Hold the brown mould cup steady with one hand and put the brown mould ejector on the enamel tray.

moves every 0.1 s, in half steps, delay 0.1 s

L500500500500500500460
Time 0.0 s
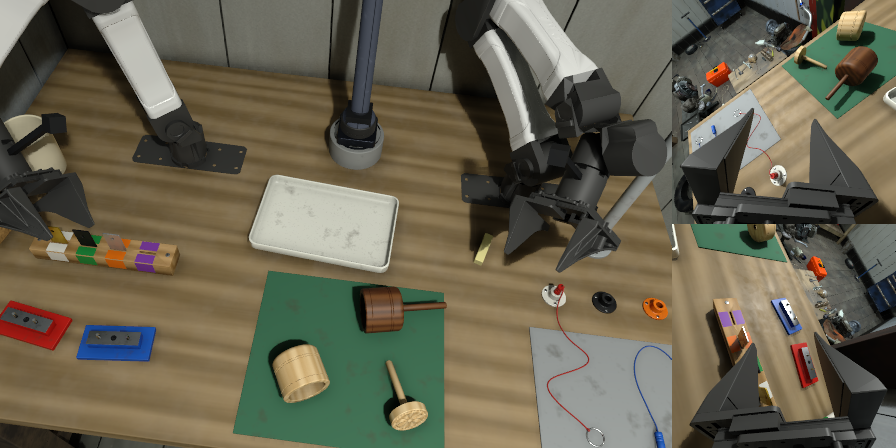C554 R416658357552553433469439427075 L573652346460553425438545564075

R510486499497490508500 L493496501495510491460
R526464499493472522500 L483490502489528478460
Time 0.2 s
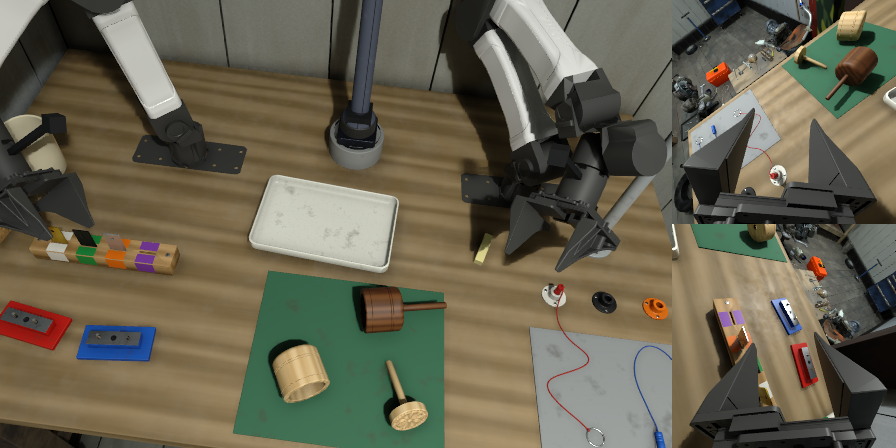C554 R416658357552553433469439427075 L573652346460553425438545564061

R550446497481450540500 L473494502480550459460
R576432493470428557500 L466500506473572438474
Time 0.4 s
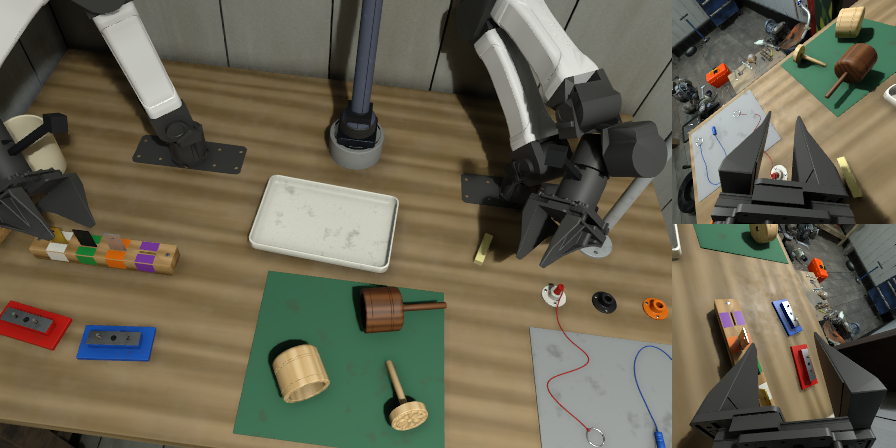C554 R417657357554554435473438426075 L573653346459554426442547566021

R600434488455412570500 L462504509465590422500
R618448483443402581500 L466516513457602410500
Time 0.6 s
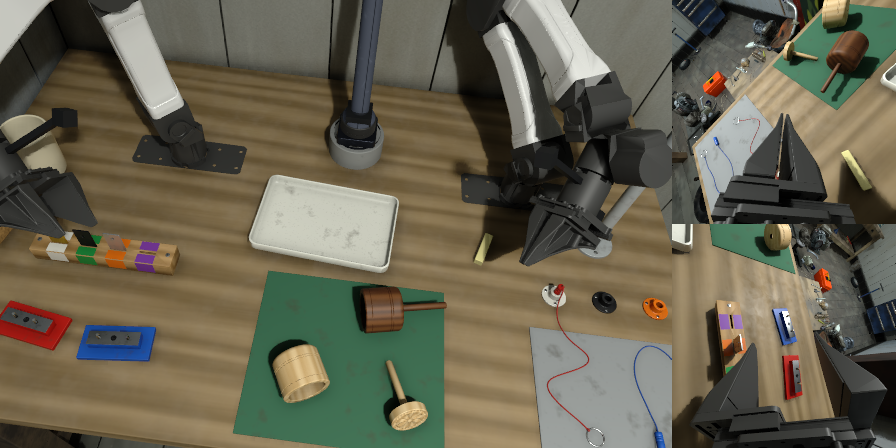C554 R422653355557556440494430429075 L571654346455557431458554573004

R631464477434394583500 L471524515452612404500
R640476472429392580500 L476532515446618404500
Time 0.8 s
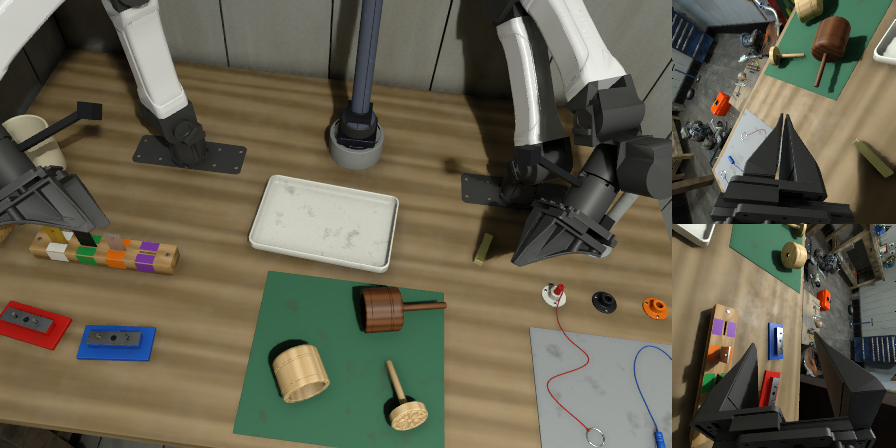C554 R432649353562559447522423440075 L568655346450560437486566574004

R640484464421394576500 L482536513443622406500
R641492455414396572500 L488536510441624411500
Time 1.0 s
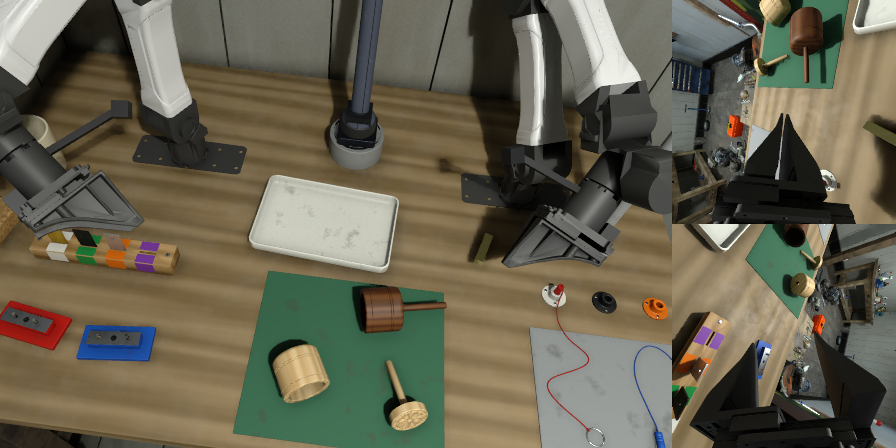C554 R445647353566561457548421461075 L565656347447563444519573565004

R643502448410396564500 L494534508438628416500
R643510440408396558500 L500534503437630420500
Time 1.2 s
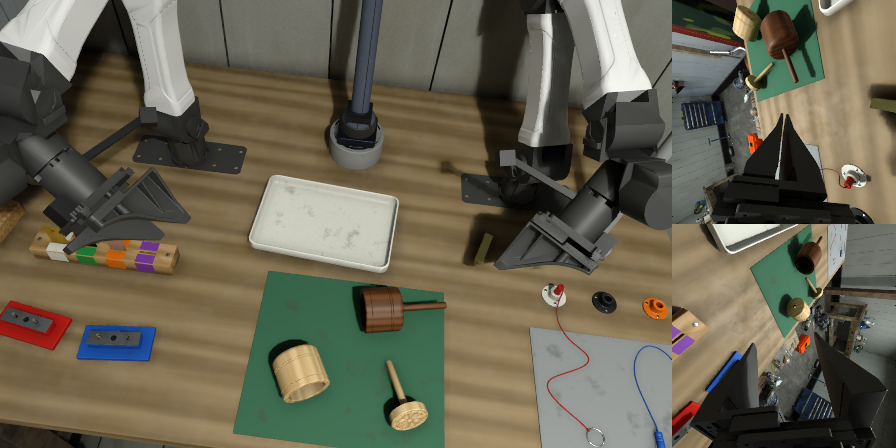C554 R457647351569564465565425490075 L563659347444567451548574546004

R647514432402398552500 L503536497436634426500
R653514426399398545500 L505538493436636431500
